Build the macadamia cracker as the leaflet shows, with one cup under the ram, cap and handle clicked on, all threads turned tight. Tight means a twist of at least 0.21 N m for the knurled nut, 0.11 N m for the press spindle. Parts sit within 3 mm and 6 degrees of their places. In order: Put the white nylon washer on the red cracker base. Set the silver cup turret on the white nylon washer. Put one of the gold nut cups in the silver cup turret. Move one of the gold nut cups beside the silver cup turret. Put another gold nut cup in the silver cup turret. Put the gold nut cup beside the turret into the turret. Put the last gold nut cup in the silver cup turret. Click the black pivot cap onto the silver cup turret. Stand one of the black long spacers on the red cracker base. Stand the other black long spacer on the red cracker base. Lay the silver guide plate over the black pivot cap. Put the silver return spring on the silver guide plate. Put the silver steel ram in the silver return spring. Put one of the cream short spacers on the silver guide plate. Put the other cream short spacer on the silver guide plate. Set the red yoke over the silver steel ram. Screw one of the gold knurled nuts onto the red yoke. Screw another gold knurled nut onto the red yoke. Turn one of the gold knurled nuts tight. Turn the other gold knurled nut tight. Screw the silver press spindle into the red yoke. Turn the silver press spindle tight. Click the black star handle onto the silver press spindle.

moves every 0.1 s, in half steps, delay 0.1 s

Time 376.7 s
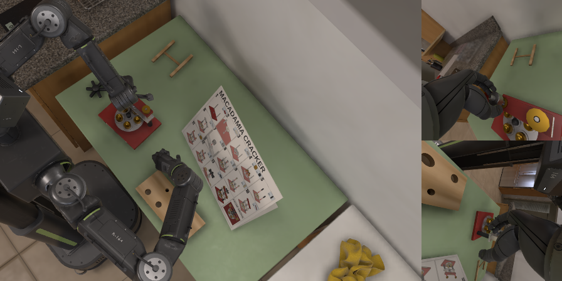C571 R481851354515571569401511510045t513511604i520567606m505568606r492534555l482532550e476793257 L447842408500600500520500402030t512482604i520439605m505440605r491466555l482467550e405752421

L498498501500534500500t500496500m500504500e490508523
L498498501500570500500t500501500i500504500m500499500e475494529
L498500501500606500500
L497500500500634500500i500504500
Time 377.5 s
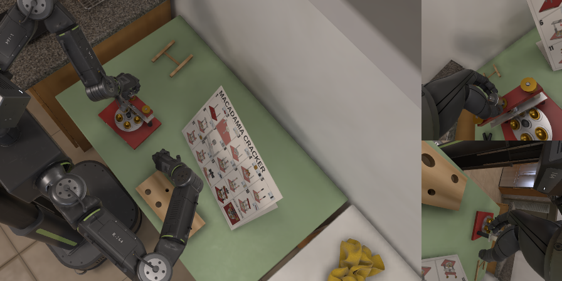C571 R481851354515571569401511510045t513511604i520567606m505568606r492534555l482532550e475793257 L448843408499600500432499426025t513481604i520446606m505442605r491466555l482467550e392752436

L496500501499646498500t501479494i498510496m500509497e404534575
L496498501499626498500t500478493i498511496m500508497r500500497l501500498e422530557
L497498502498604497500t500479493i498513496m500508497l501500498e448522537
L497498502498586497500m500509497r500500498
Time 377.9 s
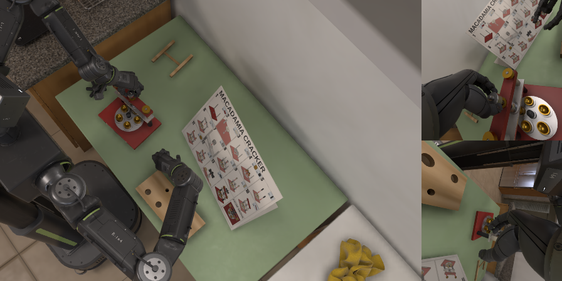C571 R481851354515571569401511510045t513511604i520567606m505568606r492534555l482532550e475793257 L447843408498600501400498497020t514478604i520446605m505444604r492466553l482467548e377758450

L497498502498576497500r500500498l500500498e498474487
L500498503498572497500t500480494r500500498l500500498e494506505
L502498503499568496500e481570537
L500498503498568497500r500500498l500499498e472616556
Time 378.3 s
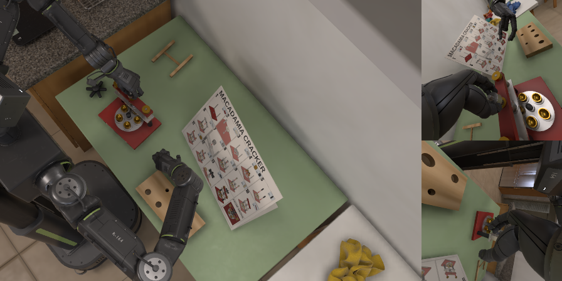C571 R481851354515571569401511510045t513511604i520567606m505568606r492534555l482532550e475793257 L447843408499600501410498543020t513478604i520446605m505444604r492466551l482467546e374756450

L498498504499570498500
L499498506498588501500
L500498503498610501500i498512496r500499498l500499499
L500498503497600500500
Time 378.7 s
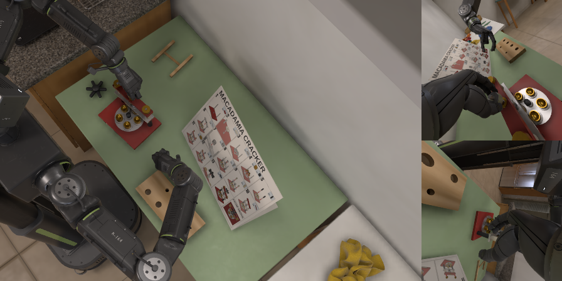C571 R481851354515571569401511510045t513511604i520567606m505568606r492534555l482532550e475793257 L447843408499600501433499574020t514478604i520446606m505445604r492466549l482466544e371774457

L500498503494566499500
L498498501496530498500
Lt497480493i498513495r500499499l500499499
hold
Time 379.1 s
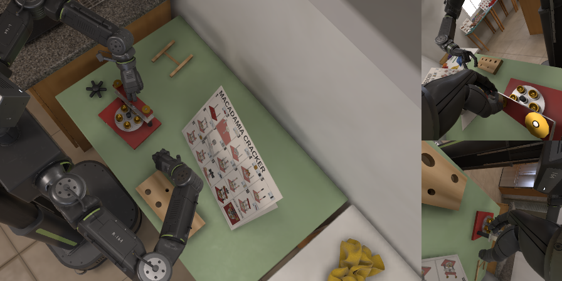C571 R481851354515571569401511510045t513511604i520567606m505568606r492534555l482532550e476793257 L447843408500600500471500596020t516478604i520445606m505445604r492465547l482465543e375784458

hold
L498498501500524500500t495480493r499499500
L500498503500548500500
L501498502500568500500e553518477
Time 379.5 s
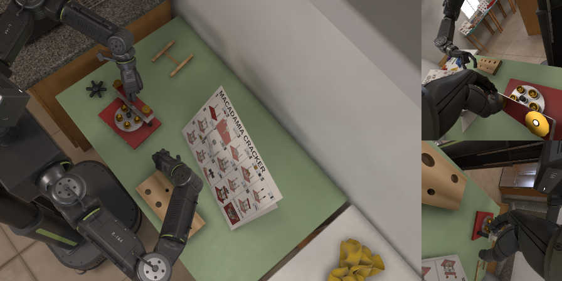C571 R481851354515571569401511510045t513511604i520567606m505568606r492534555l482532550e475793257 L447843408500600500474500597020t516478604i520445605m505445604r492464547l482464542e376785457

L501498502498572501500
L500498500498554501500
Lt494481493
hold
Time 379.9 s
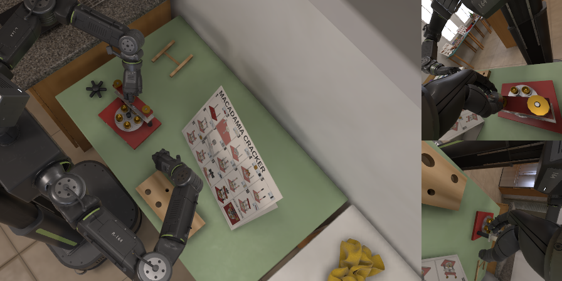C571 R481851354515571569401511510045t513511604i520567606m505568606r492534555l482532550e476792257 L447843408500600500510500600020t517477604i520444605m505445604r491464547l481464542e383788454

L498496501500504500500t492481493
hold
hold
L497496500500498500500t495490497i499507498m500505498
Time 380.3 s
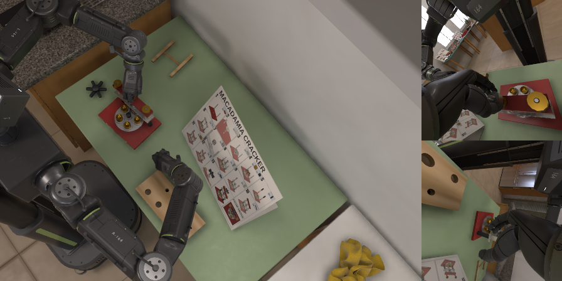C571 R481851354515571569401511510045t513511604i520567606m505568606r492534555l482532550e476792257 L447843408500600500515500599020t516477604i520444605m505445604r491464547l481464542e384788454

L497496500500494500500t501500500i500501500m500501500
L494496499500482500500t500501500i500499500m500499500
L496498501500466500500t500501500i500498500m500498500e472492513
L496498501500432500500t499501500i500498500m500498500
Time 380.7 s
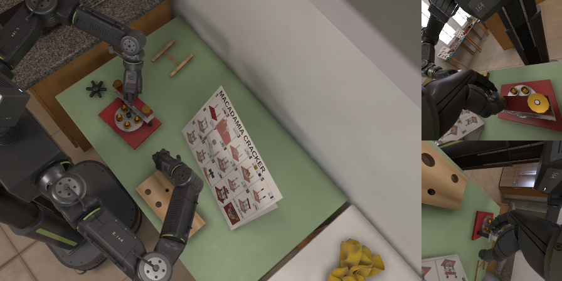C571 R481851354515571569401511510045t513511604i520567606m505568606r492534555l482532550e476792257 L447843408500600500509500600023t517479604i520443606m505443605r491464547l481464542e384788454

L496498501500398500500t499502500i500498500m500497500e437466526
L496498501500374500500t500503500i500498500
L497498500499364498500e442412509
L498496497498376497500t499501500i500498500r500501501l500501501
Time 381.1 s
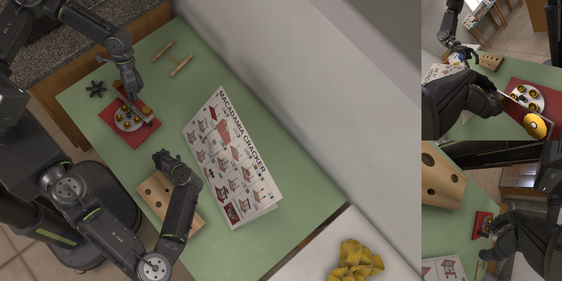C571 R481851354515571569401511510045t513511604i520567606m505568606r492534555l482532550e475793257 L447843409499600502456498590029t517482604i520440606m505440605r491464547l481464542e375783458

L498496497498392497500
L494496495498406497500t498500500r500500502e501414474
L492498496497402500500t498500500r500500503l501502503e498480494
L495498496499390498500t498500500m501499500r500501503l501501504e504534509
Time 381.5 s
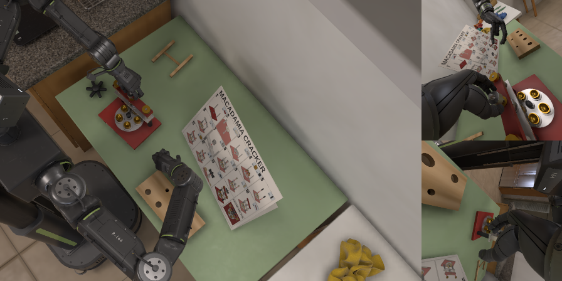C571 R481851354515571569401511510045t513511604i520567606m505568606r492534555l482532550e475793257 L447843408499600501412498548030t515482604i520439606m505440605r491465548l481466543e371766455

L500496500500374497500t498500500r500501505
L502494503501364494500l500500501e556532488
L503494500501360494500m500501500r500501502l500500501e587494459
L502496499502358496500r500500501l500500501e610444424
